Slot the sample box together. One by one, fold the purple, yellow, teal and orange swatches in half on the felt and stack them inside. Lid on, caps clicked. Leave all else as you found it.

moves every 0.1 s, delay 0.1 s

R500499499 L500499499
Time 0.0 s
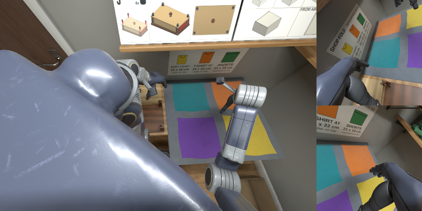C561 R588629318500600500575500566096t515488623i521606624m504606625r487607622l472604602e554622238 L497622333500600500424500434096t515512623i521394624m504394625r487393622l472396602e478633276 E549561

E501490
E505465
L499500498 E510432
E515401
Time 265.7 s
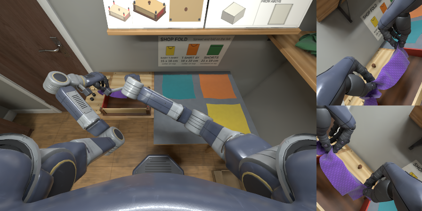C560 R462632352495598520473480594000t516537625i522551626m508552627r487547621l473549609e542615292 L425630352510598517452520414000t516462625i521447626m509448626r487453621l472452609e449626276 E500560

R501480497504500501500 L500479497503499498500
R501486498503500501500 L500484498503499498500
R501492498 L501492499
L501497499
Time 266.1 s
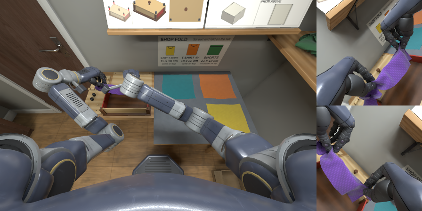C560 R462624351493597525473474593000t516537625i522551626m508552627r487547621l473549609e542614293 L425621351513597523454526415000t516462625i521447626m509448626r487453621l472452609e448625279 E500560

hold
hold
hold
hold
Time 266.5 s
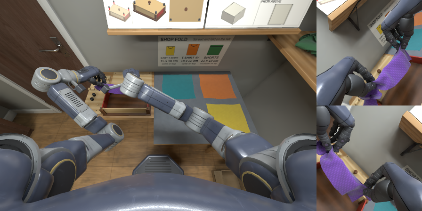C560 R462623351493597525473474593000t516538625i522551626m508552627r487547621l473549609e542614293 L425621351513596523454526415000t516462625i521447626m509448626r487453621l472452609e448625279 E500560

hold
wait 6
R502499499 L502499499
R508500499 L509500498
R517501498 L517502497499500501500
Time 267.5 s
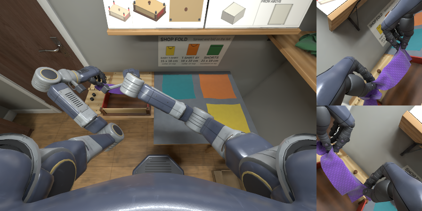C560 R462623351493597525473474593000t516538625i522551626m508552627r487547621l473549609e542614293 L426621352513596523454526415000t516462625i521447626m509448626r487453621l472452609e448625279 E500560

R527502497499499500500 L527503496
R534503497498499500500 L534504495499500501500
R536503497 L537504495499499501500
R536503497499500499500e523510486 L536505495499499501500
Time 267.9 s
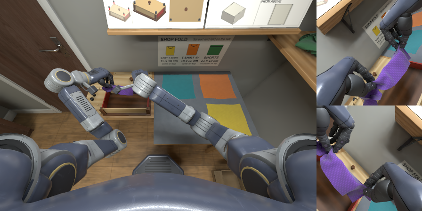C560 R474624350493597523472476593000t516538625i522551626m508552627r487547621l473549609e549618289 L437623350511597521453524415000t516462625i521447626m509448626r487453621l472452609e451627273 E500560

R536504497498499499500 L536505495499499500500
R536504497498499499500 L536505495499499500500
R536503497 L536505495498500501500
R535503497498500499500 L536504496e507503488
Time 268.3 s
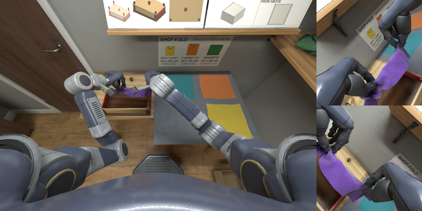C560 R490626349494598521471478593000t516538625i522551626m508552627r487547621l473549609e558623282 L453625348510598519455522414000t516462625i521447626m509448626r487453621l472452609e454631264 E500560

R535504497498499499500 L536505496499499500500
R536504497498499499500 L535505495499499500500
R536504497 L535505494499500501500
R535504497498500499500 L535505495499499501500
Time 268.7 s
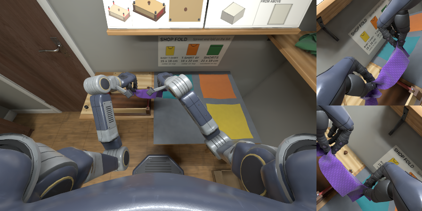C560 R505628348494598519470481593000t516538625i522551626m508552627r487547621l473549609e563627272 L468628347509598517455520413000t516462625i521447626m509448626r487453621l472452609e456632259 E500560

R534506496498499499500 L535507495498499501500
R534508496498499499500 L534509495
R534510497498499499500 L533511495498499501500
R533511497497499499500 L533512494498498501500
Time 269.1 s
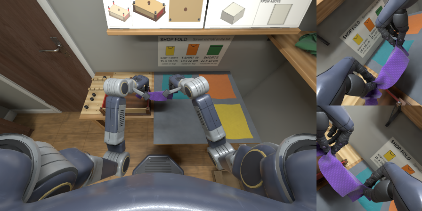C560 R520631347495599516469483594000t516538625i522551626m508552627r487547621l473549609e565630262 L483631345508599515456517412000t516462625i521447626m509448626r487453621l472452609e456632256 E500560

R532512496497498499500e502503485 L533512494498498501500
R532513496498498499500e501503485 L533513494498499501500
R532513497498499499500 L533513495498499501500
R532514496497499499500 L533513495498498501500
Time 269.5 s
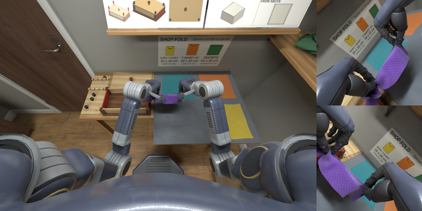C560 R535637346496599512466487593000t516538625i522551626m508552627r487547621l473549609e565632255 L498637342505599511457512410000t516462625i521447626m509448626r487453621l472452609e457632255 E500560

R533514496497498499500 L532513494498498501500
R532513496498498499500 L532513494498499500500
R532513496498499499500 L532513494498499500500
R531514496497499498500 L531514494498499501500
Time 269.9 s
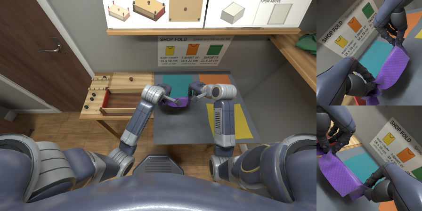C560 R549643344497600508464491593000t516538625i522551626m508552627r487547621l473549609e564633250 L513643340504600508459509409000t516462625i521447626m509448626r487453621l472452609e460632256 E500560

R525518496497499498500 L527517494498499501500
R519521496497499499500 L520521495497499501500
R511526496497499499500 L511527495497499501500
R504530496497500498500 L505530495497500501500
